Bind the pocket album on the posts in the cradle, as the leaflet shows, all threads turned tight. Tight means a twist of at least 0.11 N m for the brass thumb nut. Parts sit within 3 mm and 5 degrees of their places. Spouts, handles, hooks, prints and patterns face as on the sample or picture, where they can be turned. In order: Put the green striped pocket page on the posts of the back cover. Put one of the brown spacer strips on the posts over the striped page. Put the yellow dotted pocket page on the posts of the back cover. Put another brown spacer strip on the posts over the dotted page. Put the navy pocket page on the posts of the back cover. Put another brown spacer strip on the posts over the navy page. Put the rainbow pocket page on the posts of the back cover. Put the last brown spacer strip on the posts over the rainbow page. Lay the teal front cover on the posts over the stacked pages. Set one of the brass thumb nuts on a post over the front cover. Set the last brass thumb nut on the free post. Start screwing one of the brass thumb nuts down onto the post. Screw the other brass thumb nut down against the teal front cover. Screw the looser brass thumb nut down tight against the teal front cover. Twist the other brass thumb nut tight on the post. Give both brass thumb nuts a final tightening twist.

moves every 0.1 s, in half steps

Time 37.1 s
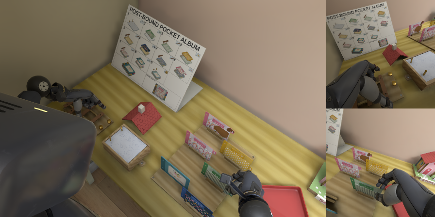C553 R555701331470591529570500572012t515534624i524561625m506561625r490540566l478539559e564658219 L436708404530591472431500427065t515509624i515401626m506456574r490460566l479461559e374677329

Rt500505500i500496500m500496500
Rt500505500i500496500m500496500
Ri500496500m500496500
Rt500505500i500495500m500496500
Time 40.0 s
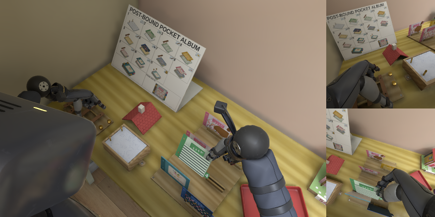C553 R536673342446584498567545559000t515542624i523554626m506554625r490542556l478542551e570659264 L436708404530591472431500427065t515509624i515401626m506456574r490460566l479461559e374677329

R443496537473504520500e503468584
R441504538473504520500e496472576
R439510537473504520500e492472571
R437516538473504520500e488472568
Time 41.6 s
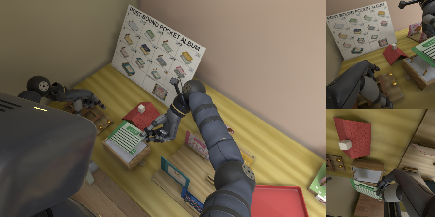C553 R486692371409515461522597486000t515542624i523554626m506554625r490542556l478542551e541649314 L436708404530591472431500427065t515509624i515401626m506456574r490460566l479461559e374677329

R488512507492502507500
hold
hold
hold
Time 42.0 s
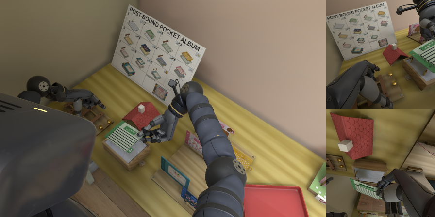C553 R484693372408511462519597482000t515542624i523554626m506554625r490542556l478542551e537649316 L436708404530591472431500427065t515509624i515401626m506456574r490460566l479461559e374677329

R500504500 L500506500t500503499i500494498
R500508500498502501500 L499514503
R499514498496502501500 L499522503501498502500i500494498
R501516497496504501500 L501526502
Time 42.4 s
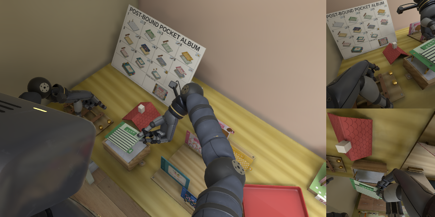C553 R484694372408510462518597481000t515542624i523554626m506554625r490542556l478542551e537649316 L436710404530591472432500427069t515512623i515398625m506456574r490460566l479461559e374677329

R502514499 L501526502
R502510499498502501500 L501522502
R500508500 L500516500
R500508500 L500512500t500491501i500504501
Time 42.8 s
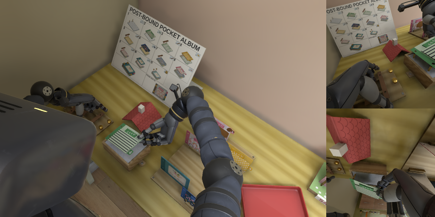C553 R484697372407509464517596479000t515542624i523554626m506554625r490542556l478542551e535650316 L436715405529592472432500427071t515512623i515396624m506456574r490460566l479461559e375678328

R502508499 L500506500t500485501i500512501
R501506497 Lt500491501i500512501
Lt500493500
R502502499 Lt500494501i500501501
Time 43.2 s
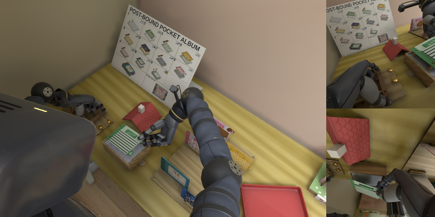C553 R484698372407509464517596479000t515542624i523554626m506554625r490542556l478542551e535650316 L436716405529592473432500427057t515503624i515405625m506456574r490460566l479461559e376678328

R501502502 Lt500487501i500505502m500500497r500500497l500500498
R498500501 Lt500483501i500513503l500500497
Lt500486501i501515503m500500497r500500497
R499500496 Lt501485501i501517502m500500497r500500497l501499497
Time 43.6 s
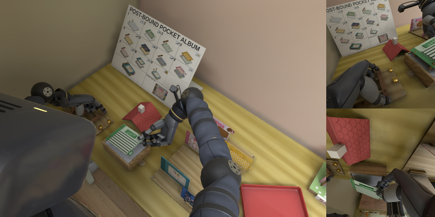C553 R484699372407509464517596479000t515542624i523554626m506554625r490542556l478542551e535650316 L436716405529592473432500427055t515500624i515402626m506456571r490460563l479461557e376678328

R501500497 Lm500500497r500500497
Lm500500497l501499498
R501500502 Lt500483501i500514502m500500497r500500497l500500498
R499502503499500496500
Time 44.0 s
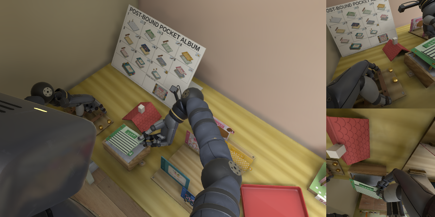C553 R484699372407509464517596479000t515542624i523554626m506554625r490542556l478542551e535650316 L436716405529592473432500427055t515500624i515404626m506456568r490460560l479460554e376678328

R499502503500500494500e502488506 Li500515502m501500497r500499497l500500498
R496502501500500494500e506488504
R497502499498500494500e503492503 Lt501485500m500500497l500499498
R497502497499500496500 Lm500499498r499499498
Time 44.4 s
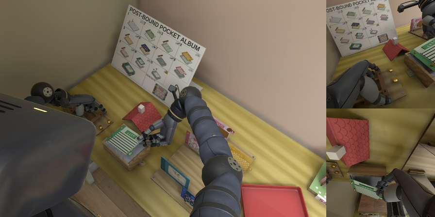C553 R484700372408513464522595478000t515542624i523554626m506554625r490542556l478542551e535648317 L436716405529592473432500427055t515500625i515403626m507456565r490459557l479460552e376678328

R499502498499500496500
R502502499498500494500
R500502500500500494500 Lm500500499r500498499l500499500
R498502501501500496500
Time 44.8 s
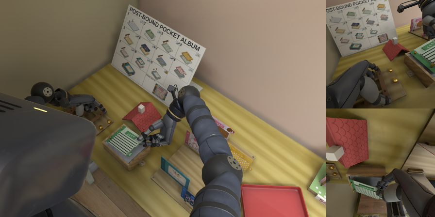C553 R484700372408515464525594477000t515542624i523554626m506554625r490542556l478542551e535648317 L436716405529592473432500427055t515500624i515403626m507455563r490458556l478459551e376678328

hold
R500500500499500498500
R500500500
hold
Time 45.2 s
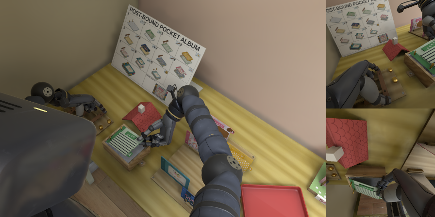C553 R483700372408517464527594477000t515542624i523554626m506554625r490542556l478542551e535648318 L436716405529592473432500427055t515500624i515403626m507455562r490457556l478458551e376678328

Rt501510497i499495498m499495498r500501500
Rt500503499i500498499m500498499
Rt500499500i500501500m500501500r500499500
Rt500498500i500502500m500502500r500499500
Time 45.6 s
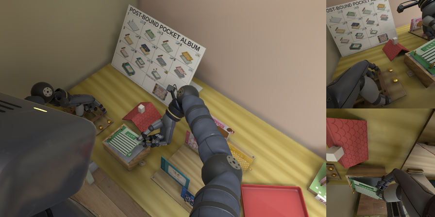C553 R483700372408517464527594477000t514541625i524554625m506554625r490543556l478542551e535648318 L436716405529592473432500427055t515500624i515403626m507455562r490457556l478458551e376678328

Rt500497500i500504500m500504500
Rt500496500i500505500m500504500
Rt500491500i500507500m500507500r500500503l500499504
Rm500505500r500499504l500499503
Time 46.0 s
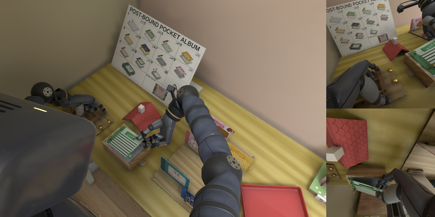C553 R483700372408517464527594477008t514536625i523559625m506560625r490542557l478541551e535648318 L436716405529592473432500427055t515500624i515403626m507455562r490457556l478458551e376678328

Rt501494500r500499508l501498506
Rl500500503
Rl500500503
R500498500r500500502l500500502
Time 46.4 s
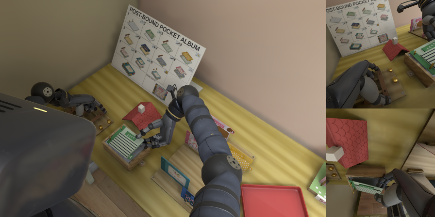C553 R483700372408517464527594477017t515531625i523563625m506563625r490541565l478540557e535648318 L436716405529592473432500427055t515500624i515403626m507455562r490457556l478458551e376678328

Rr500500502
R505498502
R508500504l500500501
R513502506e499486509
R515502507e498482511
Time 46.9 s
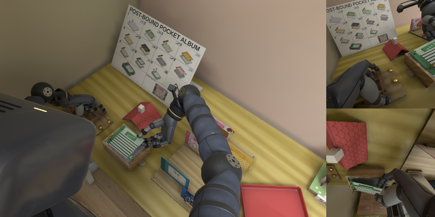C553 R485700373408517464527594477017t515531625i523563625m506563625r490541566l478540559e535646319 L436716405529592473432500427055t515500624i515403626m507455562r490457556l478458551e376678328

R518504508l501499501e495486510
R518506508t500499500i500502500m500502500e491488510
R518506508e487486511 L500492500
R516500509m500501500e488486509 L501486497
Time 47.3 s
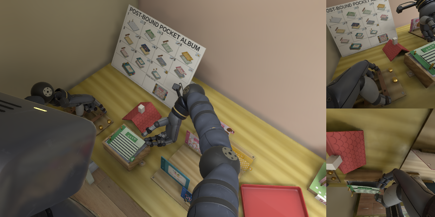C553 R489701374408517464527594477019t515530625i523564625m506564625r490540566l479539560e533643321 L436716405529592472432500427055t515500624i515403626m507455562r490457556l478458551e375678328

R515488507505500496500t500499500e517490500 L509478490
R518476504512498491500 L519474481
R523470498519496487500 L532470469
R525468493526494484500 L541472462
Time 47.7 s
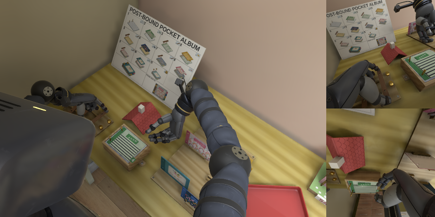C553 R492698376410523464531594483020t515529625i523564625m506564625r490540566l479539560e541641319 L438711402529592473432500427055t515500624i515403626m507455562r490457556l478458551e375678326

R530468489527494482500 L543472459
R538470486527494482500 L543472459
R547472483529492481500 L543472459e517510483
R555472480529492481500 L545474458
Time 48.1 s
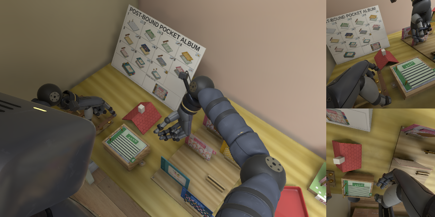C553 R500692373416543467544590504020t515529625i523565625m506564625r490540566l479539560e557637311 L448705393529592473432500427055t515500624i515403626m507455562r490457556l478458551e377680323

R562474478527494482500 L545474458
R568474477527494482500 L543476459
R574476475527492482500 L534482464
R578480474527492482500e560472436 L527492473
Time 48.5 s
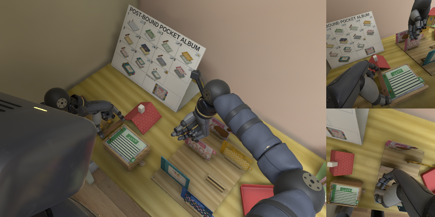C553 R516687368426563475557577528020t515529625i523565625m506564625r490540566l479539560e570632299 L458699383529592473432500427055t515500624i515403626m507455562r490457556l478458551e381682320

R582484473527494482500e556472431 L516498486
R583484472529494481500
R585490471527492482500
R585494471527492482500 L498500501
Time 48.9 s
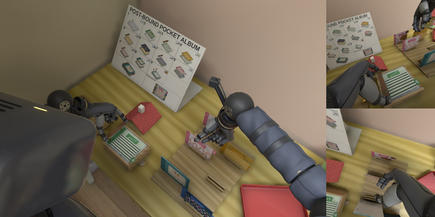C553 R535684363437577486565561546020t515529625i523565625m506564625r490540566l479539560e582627283 L460699382529592473432500427055t515500624i515403626m507455562r490457556l478458551e382682320

R585498469527494482500
R585500469527494482500
R581504471529494481500
R577510472529494481500
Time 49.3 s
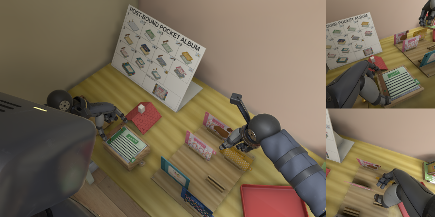C553 R554685357449586501569540560020t515529625i523565625m506564625r490540566l479539560e587625265 L460699382529592473432500427055t515500624i515403626m507455562r490457556l478458551e382682320

R573514474529494481500e511488424
R570520475527494482500
R562526478527494482500
R555530480527494482500
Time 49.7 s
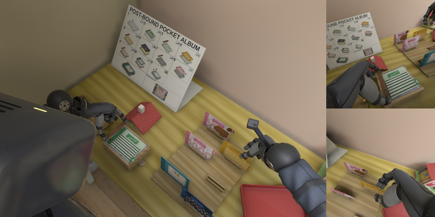C553 R568688352460590516570519568020t515529625i523565625m506564625r490540566l479539560e589624249 L460699382529592473432500427055t515500624i515403626m507455562r490457556l478458551e382683320

R543528484524494483500
R531522487517496488500
R514512493511498494500
R504504499
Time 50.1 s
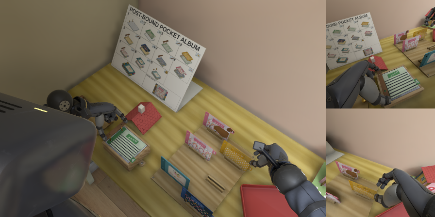C553 R577694350469591529568500573020t515529625i523565625m506564625r490540566l479539560e588625242 L460699382529592473432500427055t515500624i515403626m507455562r490457556l478458551e382683320

hold
hold
R499506503 L499502498
R496514506 L499504498
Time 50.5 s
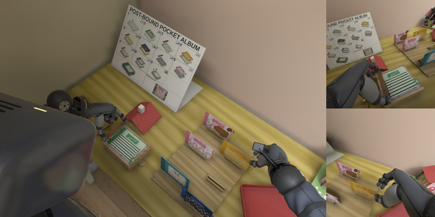C553 R576695350469590529569500573020t515529625i523565625m506564625r490540566l479539560e588625242 L460699382529592473432500427055t515500624i515403626m507455562r490457556l478458551e382683319

R492522507 L499506498502500499500
R491526510498500501500 L499508498
R492524507 L499508498
R494518506t500505500i500496500m500496500 L500508500t500485501i501517502
